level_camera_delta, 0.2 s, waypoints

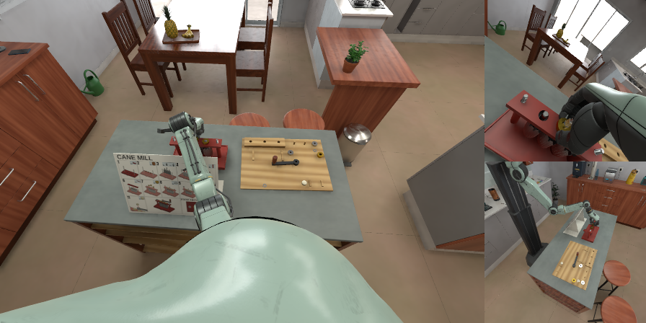R -233 745 638, -2 100 0, 6 0 100, 23, tips 19 35 148, 30 77 150, 8 77 150, -14 52 68. Base. Head 11 56. Camera 906, 0 83 56, 100 0 0

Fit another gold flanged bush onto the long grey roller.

R500496500500500500485t504537485i497479492m499480492r500500500 B500500500
